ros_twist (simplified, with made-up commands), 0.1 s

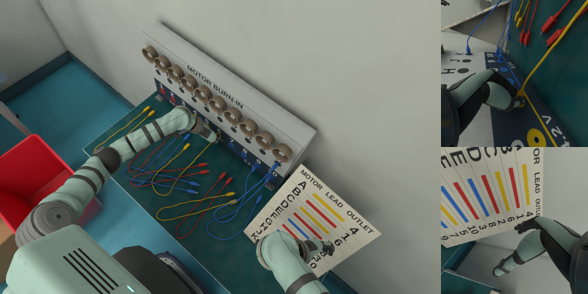R 458 -298 285, -10 -56 -82, 98 -18 0, 81, tips 13 -10 103, 18 89 104, 3 90 105. L 658 223 67, 58 2 -82, -3 100 0, 0, tips 16 -31 104, 14 -50 105, 5 -38 53. Base. Camera 225 -132 1075, 36 27 -89, 66 -75 4

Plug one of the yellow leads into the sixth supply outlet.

right_twist: {linear: {x: 0.000, y: 0.000, z: 0.000}, angular: {x: 0.00, y: 0.00, z: 0.00}}
right_gripper: {position: 0.081}
right_thumb: {thumb_x: 0.000, thumb_y: 0.000, thumb_z: 0.000}
right_index: {index_x: 0.000, index_y: 0.000, index_z: 0.000}
right_middle: {middle_x: 0.000, middle_y: 0.000, middle_z: 0.000}
left_twist: {linear: {x: 0.000, y: -0.008, z: 0.009}, angular: {x: 0.00, y: 0.00, z: 0.00}}
left_gripper: {position: 0.000}
left_thumb: {thumb_x: 0.000, thumb_y: 0.000, thumb_z: 0.000}
left_index: {index_x: 0.000, index_y: 0.000, index_z: 0.000}
left_middle: {middle_x: 0.000, middle_y: 0.000, middle_z: 0.000}
cmd_vel: {linear: {x: 0.000, y: 0.000}, angular: {z: 0.00}}
